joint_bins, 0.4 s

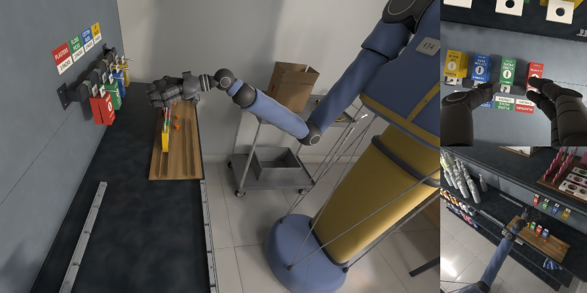R joints 17 -2 1 105 11 -46 -104, 987 -281 236, 96 -13 -26, 11 99 -8, 54, tips 0 -39 176, 15 38 179, -15 37 178. Torso joints 939. Base. Camera 974 444 583, -29 -73 -63, -96 25 14

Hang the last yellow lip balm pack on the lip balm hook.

94 121 113 149 146 142 113 90 128 128 128 128 128 128 128 128 128 128 128 128 128
